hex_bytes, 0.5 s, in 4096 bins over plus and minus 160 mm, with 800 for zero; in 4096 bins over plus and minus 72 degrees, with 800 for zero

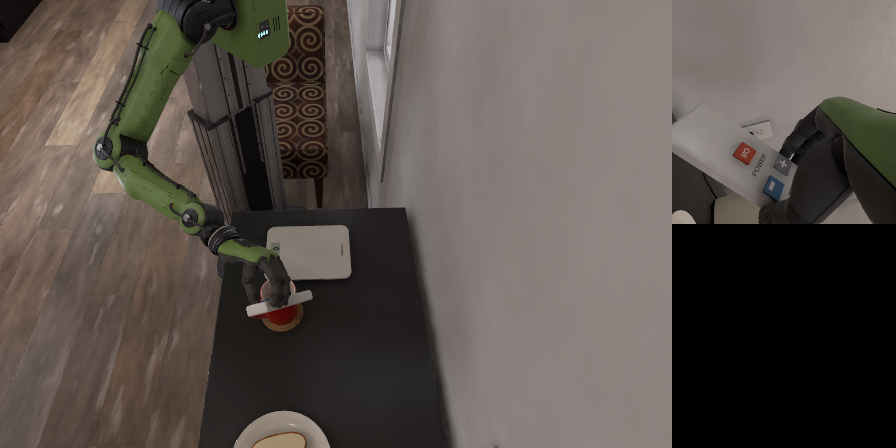R -122 758 415, 26 52 -81, 84 -54 -7, 45, tips 15 14 124, 20 74 125, 3 74 125, -13 73 121. Camera 975, 0 78 62, 100 0 0

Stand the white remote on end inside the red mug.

8C589759C5F770F545AEA800800800800800800800800800800800800
